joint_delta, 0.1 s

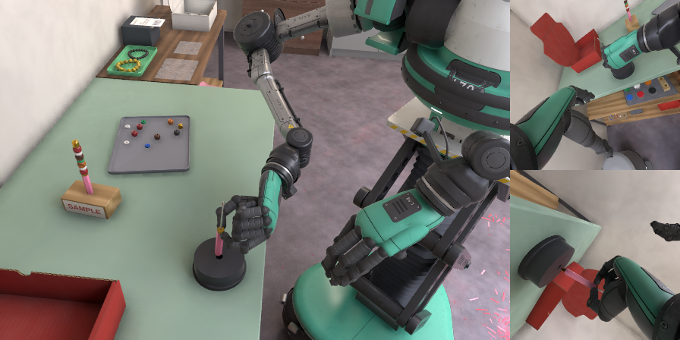R joints 55 56 -82 119 -26 -50 3, 555 -154 115, 90 -40 -16, 38 91 -16, 0, tips 18 36 106, 18 57 108, 6 45 63, -10 43 56, -22 42 51. L joints 59 46 -60 127 46 -77 41, 437 52 147, 1 -1 -100, -86 51 -1, 96, tips 15 12 123, 21 -106 124, 4 -106 125, -13 -107 122, -28 -104 102. Torso joints 262. Camera 829 191 617, -55 -54 -64, -72 69 5

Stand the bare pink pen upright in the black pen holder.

R508499498502525495482499t500505497i501494496m500500500r500500500l500500500
